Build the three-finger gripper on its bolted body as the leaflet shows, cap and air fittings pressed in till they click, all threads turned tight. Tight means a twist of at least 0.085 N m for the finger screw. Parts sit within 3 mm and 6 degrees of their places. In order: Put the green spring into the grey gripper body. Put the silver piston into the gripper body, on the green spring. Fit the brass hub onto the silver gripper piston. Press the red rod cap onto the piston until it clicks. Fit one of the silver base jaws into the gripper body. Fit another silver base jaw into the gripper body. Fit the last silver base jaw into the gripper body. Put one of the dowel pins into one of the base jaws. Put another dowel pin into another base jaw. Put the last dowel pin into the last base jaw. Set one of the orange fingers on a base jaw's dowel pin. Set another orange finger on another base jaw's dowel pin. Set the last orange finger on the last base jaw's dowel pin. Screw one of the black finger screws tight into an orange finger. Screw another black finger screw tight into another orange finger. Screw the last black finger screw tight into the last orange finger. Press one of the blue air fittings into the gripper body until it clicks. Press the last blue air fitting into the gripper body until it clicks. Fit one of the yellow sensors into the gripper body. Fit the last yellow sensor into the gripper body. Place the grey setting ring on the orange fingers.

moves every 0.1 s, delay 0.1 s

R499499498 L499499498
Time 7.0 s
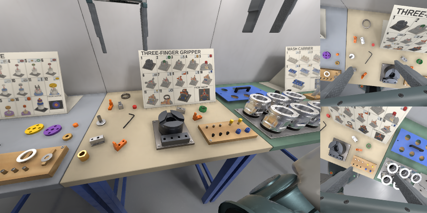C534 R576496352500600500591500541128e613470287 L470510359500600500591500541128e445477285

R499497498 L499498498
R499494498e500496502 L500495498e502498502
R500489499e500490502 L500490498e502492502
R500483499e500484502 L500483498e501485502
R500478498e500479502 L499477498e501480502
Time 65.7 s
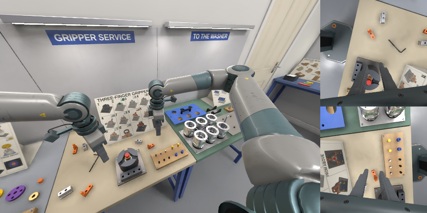C534 R494616360501600499513499401034e578537362 L436609317500600501425500566034e365521275

R440528506501514501500e438515509 L444492468500507500500e463505441
R446529505501513501500 L444494468500507500500
R458526504501510501500 L444495468499507501500
R471521503501507501500 L445496469499507501500
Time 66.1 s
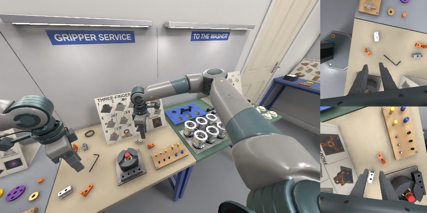C534 R474626362501600500495500400034e557541366 L417606307501600501431500572034e351522254

R485513502 L448499471499506501500
L453501473499505501500
R499501500 L462503478e487512459
L473504484500502501500
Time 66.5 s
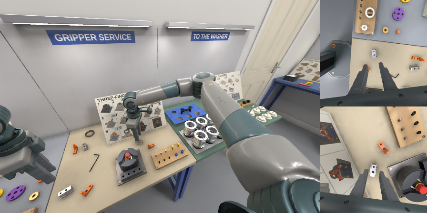C534 R466631363501600500489500401034e549545366 L399605297501600500436500577034e343528234

L485502491
R502500500 L494501496
hold
hold
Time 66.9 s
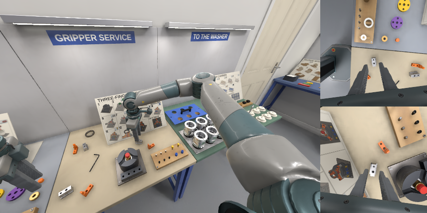C534 R466632363500600500489500401034e549545366 L391607293500600500438500578034e340531225

hold
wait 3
R502499500 L502499500
hold
R502499500
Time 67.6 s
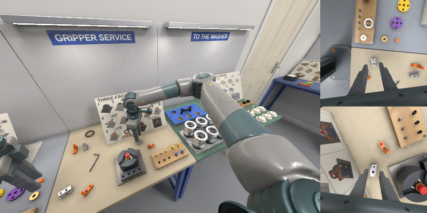C534 R466632363500600500489500401034e549545366 L391607293500600500438500578034e340531225

hold
hold
R502509500
R502519500
R503524500
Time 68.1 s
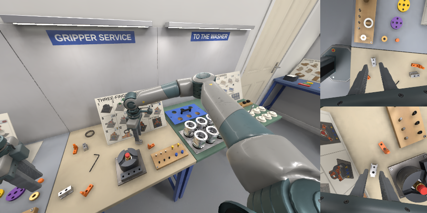C534 R466632363500600500489500401034e549546366 L391607293500600500438500578034e340531226

R502521499 L502499500
R501513499
hold
hold
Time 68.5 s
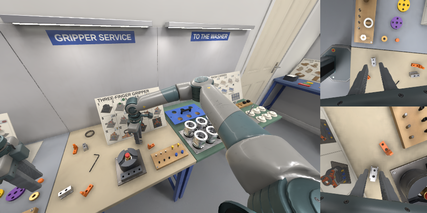C534 R466640363500600500489500401034e549550367 L391607293500600500438500578034e340530226

R501499500
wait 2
R501499500500501500466
R501499499
hold
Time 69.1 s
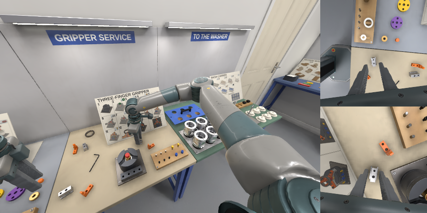C534 R466640364500600500489500401034e549551367 L391607293500600500438500578034e340530226

hold
hold
hold
R501492498
R502479496
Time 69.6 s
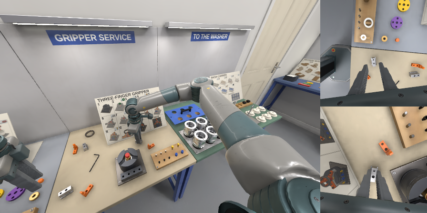C534 R466640363500600500488500401016e548551367 L391607293500600500438500578034e340530226

R505465488500499501500
R510455475e509472498
R515454461
R518459450
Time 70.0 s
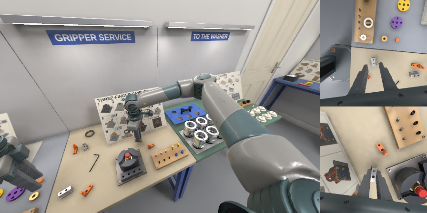C534 R467631360500600501489501401016e551545366 L391607293500600500438500578034e340530226

R520468443
R522478438499499499500
R521491440e497489498
R518506447
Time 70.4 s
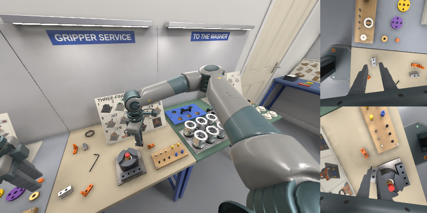C534 R473619343499600501489501401016e554536365 L391607294500600500438500578034e340530226

R513517462
R508522478
R504519491
hold
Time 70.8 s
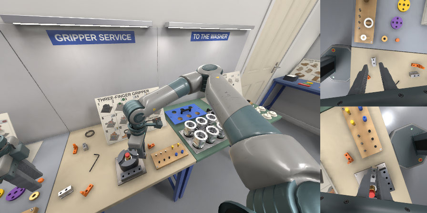C534 R478623329500600501490501400016e552537366 L391607294500600500438500578034e340530226

hold
hold
hold
R500499500
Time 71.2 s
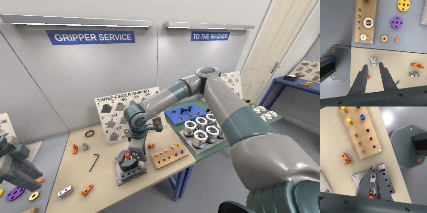C534 R478626328500600500490500400016e552539366 L391607294500600500438500578034e340530226

R498498500
R497498500500499500500
R497498499
R498499499
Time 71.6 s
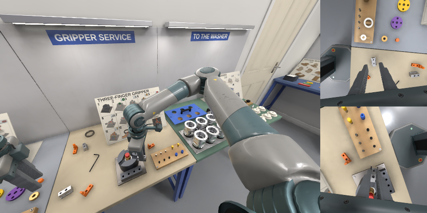C534 R478626328500600500490500400016e551539366 L391607294500600500438500578034e340530226

R499500499
R500501500
R500501500
hold
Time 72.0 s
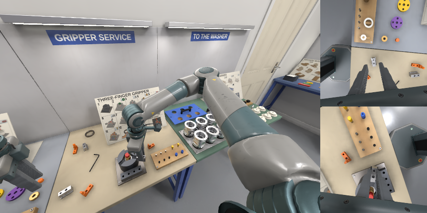C534 R477626328501600500491500400016e550539366 L391607294500600500438500578034e340530226

R500501500
R499501500
R497500500
R495500500
R493499500
R491499501
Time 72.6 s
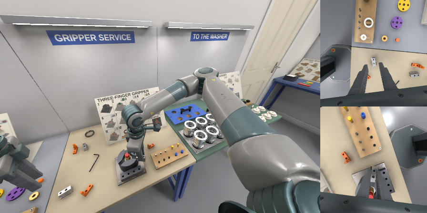C534 R476626328501600500491500400016e549540366 L391607294500600500438500578034e340530226

R502500499500500500500
R507499498500500500500
hold
hold
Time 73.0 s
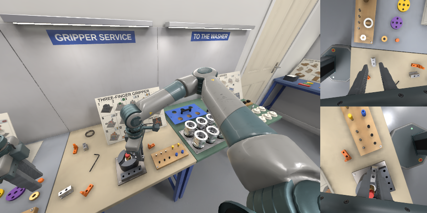C534 R476626328501600500491500400016e549540366 L391607294500600500438500578034e341530226

hold
hold
R503498499500500501500
R506498499
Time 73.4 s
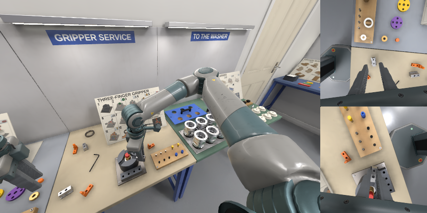C534 R476626328501600500491500400016e549540366 L391607294500600500438500578034e340530226

hold
R505498499
hold
hold
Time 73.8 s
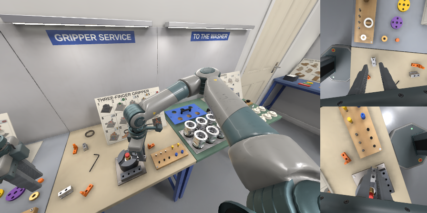C534 R478626328500600500491500400016e551540366 L391607294500600500438500578034e340530226

hold
R500499500
hold
R499499500
R498499500
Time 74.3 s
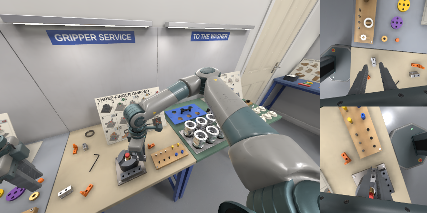C534 R478625328500600500491500400016e551540366 L391607294500600500438500578034e340530226

hold
R499500499
R500501499
R500502499
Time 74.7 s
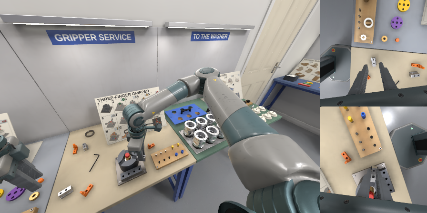C534 R477626328500600500491500400016e551540366 L391607294500600500438500578034e340530226

hold
R501501499
hold
hold
R501501500
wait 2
R500500500500501500500
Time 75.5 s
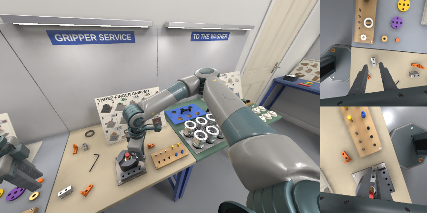C534 R477626328500600500491500400016e550540366 L391607294500600500438500578034e340530226

R498500500
R496500500
R494499500
R494499500
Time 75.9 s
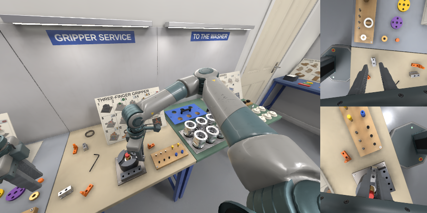C534 R476626328500600500490500400016e550540366 L391607294500600500438500578034e340530226

R494499500
R495499500
R495499500
R494500500
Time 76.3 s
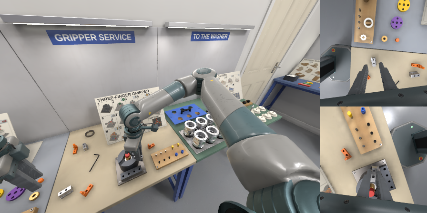C534 R473626328500600500490500400016e548540366 L391607294500600500438500578034e340530226

R494500500
R494500500
R494500500
R494500500
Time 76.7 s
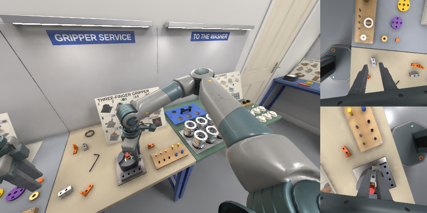C534 R471626328500600500490500400016e545540366 L391607294500600500438500578034e340530226

R494500500
R494500500
R496500500
R498500500
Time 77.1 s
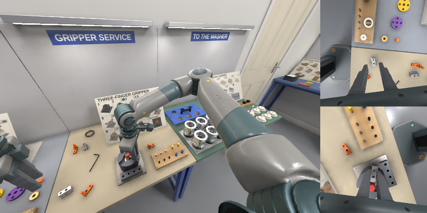C534 R469626329500600500490500401016e543541366 L391607294500600500438500578034e340530226

hold
hold
R501500500500500501510 L504509501
R501498500500500501506 L507521503
R503488500500499501500 L510536505
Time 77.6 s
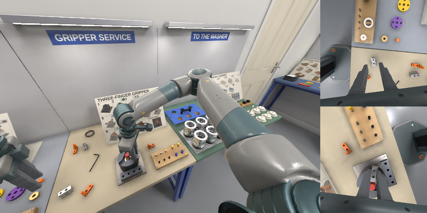C534 R468626329500600500490500400018e543541366 L391607294500600500438500578034e340531226

R507475502500498500500 L512545506
R520465508500497500500 L511547506e501519522
R535462514500495500500e545477498 L510543505
R549466521500494500500e562481497 L507534503
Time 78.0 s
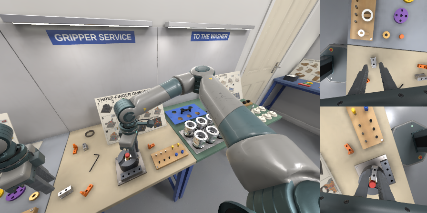C534 R470620330499600500492500400022e546537365 L395621296500600500438500578034e341536233

R556472524500493500500e568487494 L506524502
R559479525500493500500e570495491 L504514500
R560484526500493499500e570500488 L502506500
R561487526500493499500e570505485
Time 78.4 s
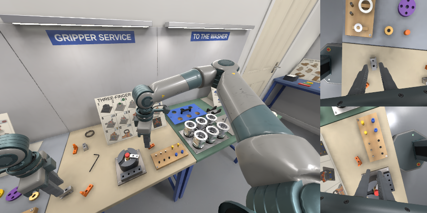C534 R487610337499600500499500400022e568531363 L396631297500600500438500578034e341540237

R561489526500492499500e569506481
R561492527500492499500e567508478
R561495526500493499500e564510475
R558498525500494499500e558511474
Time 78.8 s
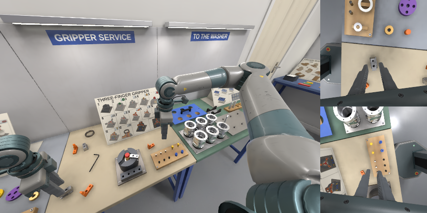C534 R507606347499600500508500400022e592533357 L396631297500600500438500578034e340541237

R553500523500495499500 L500499499
R543502519500496499500
R531503513500497499500
R518503507
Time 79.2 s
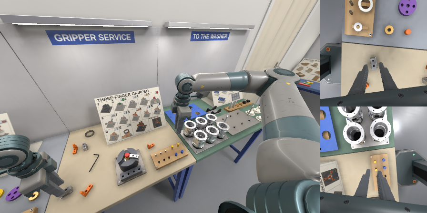C534 R525606355499600500515500401022e611537348 L396631297500600500438500578034e340541237

hold
hold
R500499499501500500500
hold
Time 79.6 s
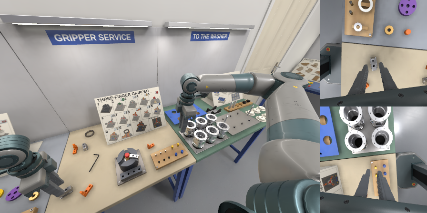C534 R530607357500600499516500401022e614539346 L396631297500600500438500578034e340541237

hold
L501509499
L500519500
L500524499
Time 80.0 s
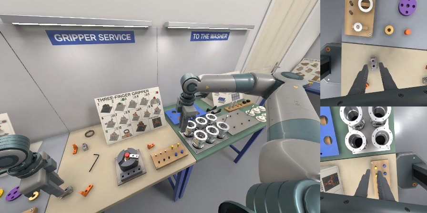C534 R530607357499600500516500401022e615539346 L396632297500600500438500578034e340541237

L500522499
L500513499
hold
hold
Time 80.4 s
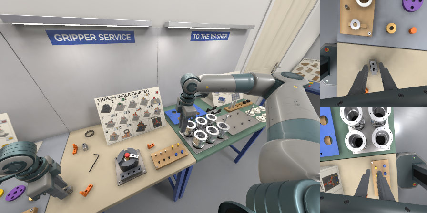C534 R530607357499600500516500401022e615539346 L396639297500600500438500578034e340545238

hold
L501499499500501500466
hold
hold
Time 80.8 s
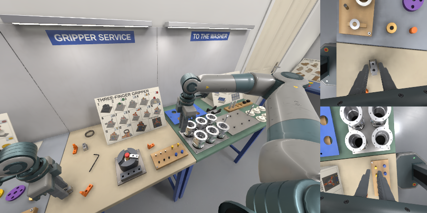C534 R530607357499600500516500401022e615539346 L396640297500600500438500579017e340545238

hold
L501497499
L504487500500498500500
L510475503500497500500
L524466508500495500500e508479520
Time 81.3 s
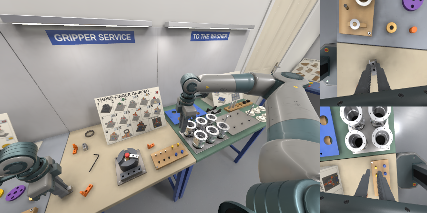C534 R530607357499600500516500401022e615539346 L396639297500600500438500579016e340545238

L539463512500493500500e515475536
L552466517500491500500e523474551
L559471519500490500500
L562478520500490500500
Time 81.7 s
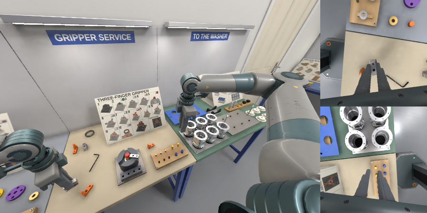C534 R530606357500600500516500401022e615539346 L407628301500600500432500574016e344537248

L563482520500490500500
L564486520500490499500e542487561
L564491520501490499500e544489558
L559498518501492499500e543495552
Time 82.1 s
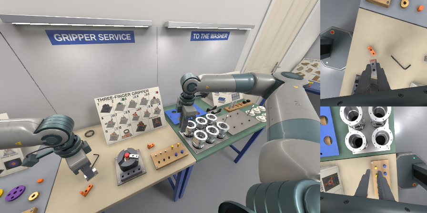C534 R530607357500600500516500401022e614539346 L428621308499600500424499565016e356532269

L550506515501493499500e539503544
L532513510
L515516504
L503512500
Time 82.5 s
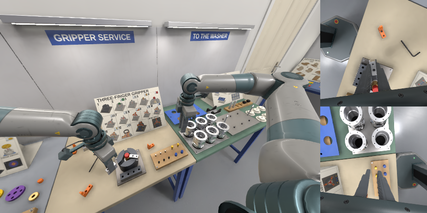C534 R530607357499600500516500401022e614539346 L446622313499600500419499558016e369531285

hold
L500501498
hold
hold
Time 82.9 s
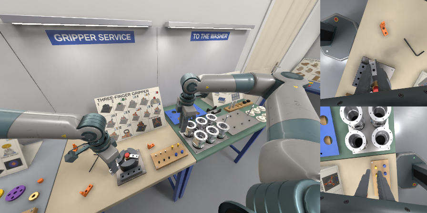C534 R530607357499600500516500401022e614539346 L447626314500600500418500558016e370533286

hold
L499499499
hold
L498499499
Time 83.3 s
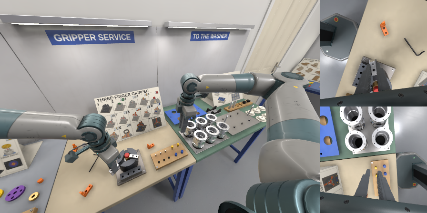C534 R530607357499600500516500401022e614539346 L447626314500600500418500558016e370533286

hold
hold
L499499498
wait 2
L500499499
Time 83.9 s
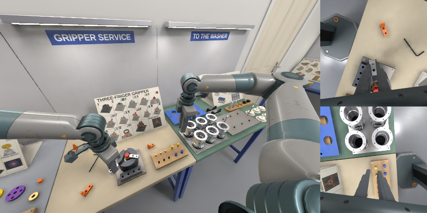C534 R530607357499600500516500401022e614539346 L446626314500600500418500558016e370533286

L501499500
L502499501
L502500501
L502500501
hold
